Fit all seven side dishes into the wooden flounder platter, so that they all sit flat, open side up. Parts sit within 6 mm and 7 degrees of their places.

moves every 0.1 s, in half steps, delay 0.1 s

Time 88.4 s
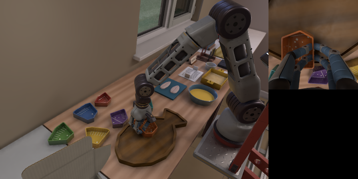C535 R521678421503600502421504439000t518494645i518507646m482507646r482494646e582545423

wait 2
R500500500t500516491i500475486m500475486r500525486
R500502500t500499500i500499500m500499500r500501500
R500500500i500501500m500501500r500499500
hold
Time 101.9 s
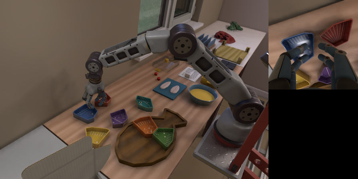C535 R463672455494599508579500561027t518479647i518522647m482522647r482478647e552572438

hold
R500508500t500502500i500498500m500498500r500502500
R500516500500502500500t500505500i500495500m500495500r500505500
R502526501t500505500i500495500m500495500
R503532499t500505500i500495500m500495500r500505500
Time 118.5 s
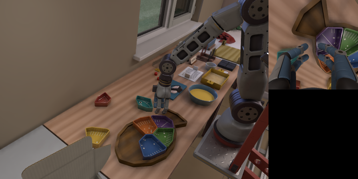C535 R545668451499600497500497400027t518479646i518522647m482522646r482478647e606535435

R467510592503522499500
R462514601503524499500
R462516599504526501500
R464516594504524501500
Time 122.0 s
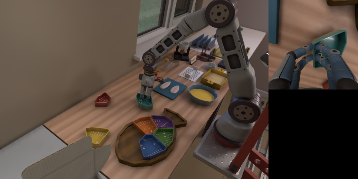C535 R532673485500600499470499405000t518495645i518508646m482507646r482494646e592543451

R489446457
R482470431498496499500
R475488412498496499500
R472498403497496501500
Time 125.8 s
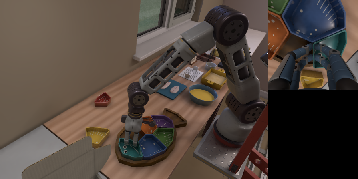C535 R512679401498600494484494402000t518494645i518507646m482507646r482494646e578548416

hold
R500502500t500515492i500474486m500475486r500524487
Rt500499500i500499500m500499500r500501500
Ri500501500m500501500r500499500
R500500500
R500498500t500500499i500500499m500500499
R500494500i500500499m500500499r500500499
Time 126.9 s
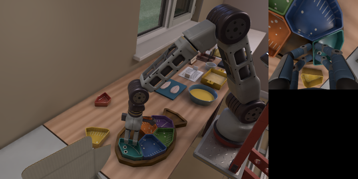C535 R512674401498600495484495401014t518485646i518515646m482516646r482485646e581546417

R470466516503498499500m500504500
R448490525503498499500
R425506537503496499500
R411510543503494499500
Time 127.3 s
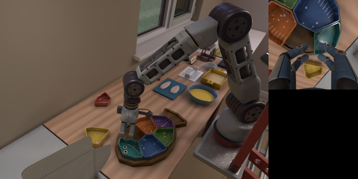C535 R503668405499600497485497401027t518479646i518521647m482521646r482478647e576549418

R405514548504494499500
R405516548504494501500
R411516543502494501500
R420514540502496501500
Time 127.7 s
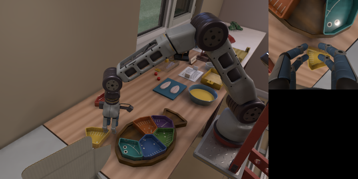C535 R483671415500600499490499401027t518479646i518521647m482521646r482478647e562560422

R443510528502496501500
R465506516502498501500
R486502506
R495500503
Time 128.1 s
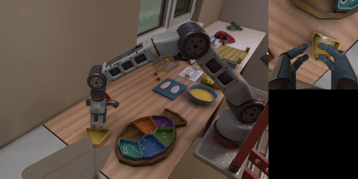C535 R472673420501600500492500400027t518479646i518521647m482521646r482478647e556567424

hold
hold
hold
R500508500t500503500i500496500m500497500r500503500
R498516499t500504500i500495500m500496500r500505500
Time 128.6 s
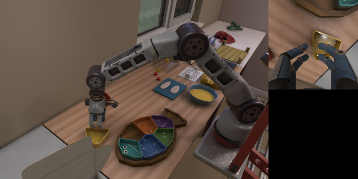C535 R472673421500600500492500400026t518479646i518521647m482521646r482479647e556567424

R497526501t500504500i500495500m500496500r500505500
R500532500t500504500i500495500m500496500r500505500
R500532500t500504500i500495500m500496500r500505500
R500524500t500504500i500495500m500496500r500505500
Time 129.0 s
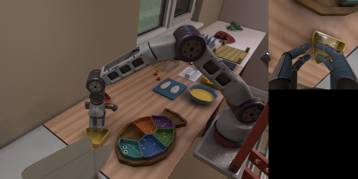C535 R472679421500600500492500400014t518485646i518515647m482516646r482485647e554569424

R500518500t500504500i500494500m500496500r500505500
R500512500t500504500i500494500m500496500r500505500
R500506500t500504500i500494500m500496500r500505500
Rt500504500i500494500m500495500r500505500
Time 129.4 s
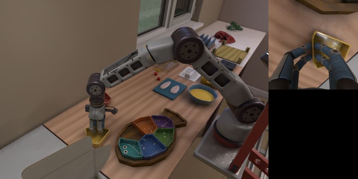C535 R472682421500600500492500400004t518489646i518509647m482512646r482490647e553570423

Rt500504500i500499499m500495500r500505499
Rt500499500i500500499m500495500r500500499
Rt500501499i500496498m500499499r500503498
Rt500513493i500477489m500482490r500520490
Rt500525486i500463476m500467478r500536477
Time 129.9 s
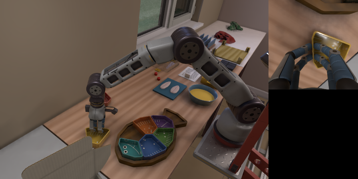C535 R472682421500600500492500400001t518491646i518507647m482508646r482491647e553570423

Rt500532479i500456465m500458467r500544465
R500498500r500543466
R500486500m500459468r500542467
R500468500497500501500
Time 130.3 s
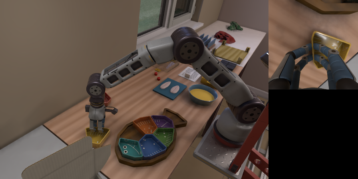C535 R472682421500600500492500400000t518493646i518505646m482507645r482494646e553570424

R500444500
R504426501498498499500
R511426499498486499500
R523442499498474499500
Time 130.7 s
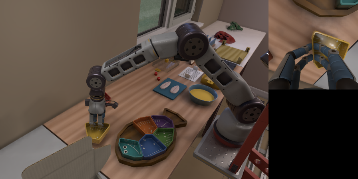C535 R472669421500600499494499400000t518493645i518505646m482507645r482494646e558564424

R539468497498458499500
R551486499498444499500
R558498497498436499500
R562502496498432499500
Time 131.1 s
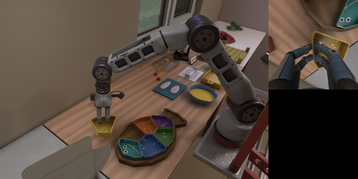C535 R481663420501600497528497404000t518493645i518505646m482507645r482494646e566556424

R562506496498432499500
R561508498499432497500
R556508497499436497500
R549506497499446497500
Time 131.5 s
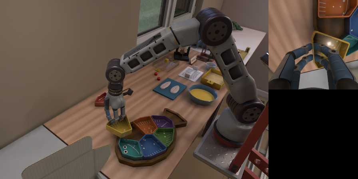C535 R495665420502600497571496429000t518493645i518505646m482507645r482494646e573550424

R534504498499462497500
R521502498500476500500
R511502499500488500500
hold
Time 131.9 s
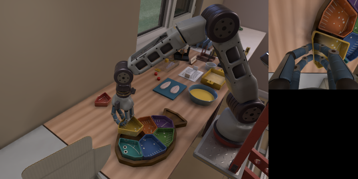C535 R501666419503600498586496450000t518493645i518505646m482507645r482494646e576548424

hold
hold
hold
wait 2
R499506497499504497500
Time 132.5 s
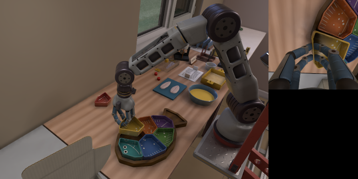C535 R501666420503600498587496450000t518493645i518505646m482507645r482494646e576548424

R499512497499508496500
R498520499499506496500
R501524498
R508528496
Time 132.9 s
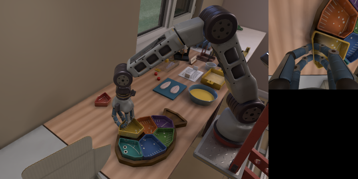C535 R501670419506600497585494447000t518493645i518505646m482507645r482494646e573551424

R513528493
R510526495
R505522497
R502516501
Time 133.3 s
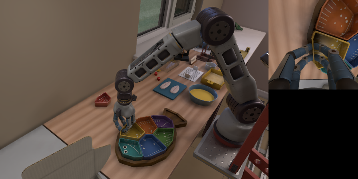C535 R503676418506600497585494447000t518493645i518505646m482507645r482494646e572552423

R500512500
R500508500
R497506501
hold
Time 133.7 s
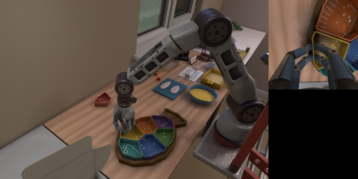C535 R503678418506600497585494447000t518493645i518505646m482507645r482494646e571553423

hold
R500498500
Ri500457466m500459467r500541468
R500500500t500524485i500465477m500466477r500533478
Rt500509496i500487494m500487494r500513494
R500502500t500499500i500499500m500500501r500501500
R500500500i500500499m500501500r500499500
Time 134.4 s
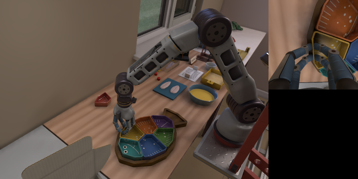C535 R503678418506600497585494447000t518492646i518506647m482508646r482494646e570553423

R500500500i500500499
R500498500t500500499i500500499m500500499r500500499
R500494500t500498499i500502499m500502499r500498499
R500480500t500493500i500508500m500506500r500492500
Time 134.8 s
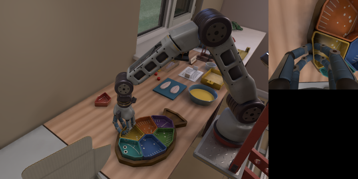C535 R503678418506600497585493447003t518490645i518509646m482510646r482491646e571553423

R500466500501500503500t500488501i500513500m500511500r500487500
R498454506503502503500
R491454514501508503500t500495500
R479470533501518503500t500499500
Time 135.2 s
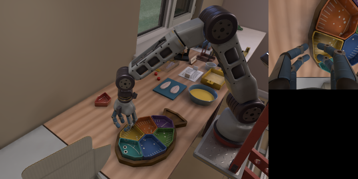C535 R502669420504600498583496445026t518479646i518520646m482520646r482479646e575549424

R466492554501530503500
R453504575501540503500
R443506587501548503500
R441510595502550501500
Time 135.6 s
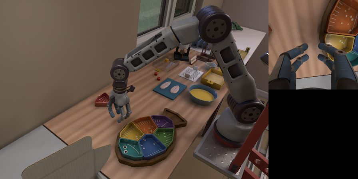C535 R492668434502600498565497424027t518479646i518521646m482521646r482478646e570553431

R441514595504552501500
R441514595503552503500
R440512590503550503500
R445512588502546501500
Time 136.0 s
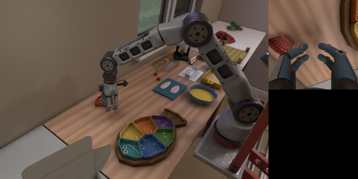C535 R479671455500600499532499405027t518479646i518521646m482521646r482478646e561563440

R451510577502542501500
R465506556501530503500
R477504533501518503500
R491500516500510500500
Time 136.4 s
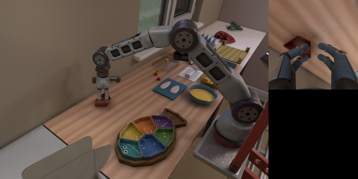C535 R472672466500600500510500401027t518479646i518521646m482521646r482478646e556570446

R496502505
hold
hold
hold
R499508497t500501500i500499500
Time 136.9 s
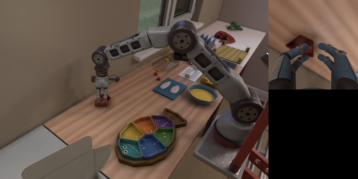C535 R471673468500600500507500400027t518479646i518521646m482521646r482478646e555571447

R498516499t500504500i500495500m500496500r500504500
R498526499
R500532500t500504500i500495500
R500534500t500504500i500495500m500496500r500504500
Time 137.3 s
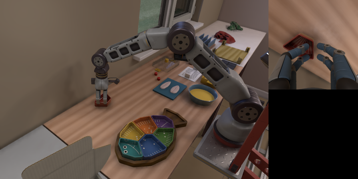C535 R471677468500600500507500400019t518482646i518518646m482518646r482481646e554573447

R500528500t500504500i500495500
R500518500t500504500i500495500m500496500r500504500
R500512500t500504500i500495500m500496500r500504500
Rt500504500i500495500
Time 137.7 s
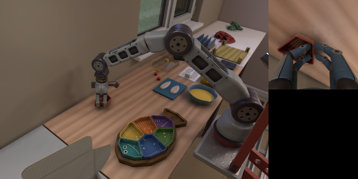C535 R471682468500600500507500400007t518488646i518511647m482513646r482486646e552575447

Rt500504500i500495500m500496500r500504500
Rt500504501i500495500m500496501r500504501
Rt500499501i500499500
Rt500499500m500495500r500504500
